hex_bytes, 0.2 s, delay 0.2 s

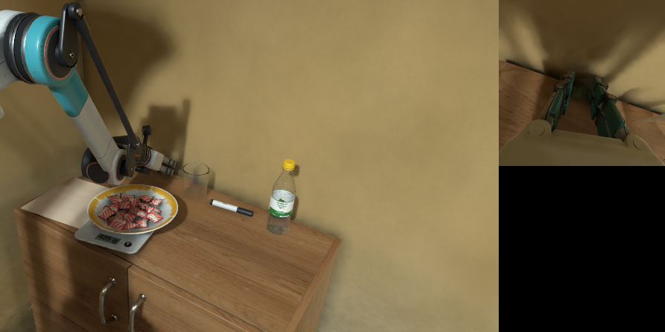R -208 624 1146, 28 57 77, 94 -1 -34, 36. Camera 659, 6 46 89, 99 -12 0

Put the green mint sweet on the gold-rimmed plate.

8C081373D7C47A5856D8C
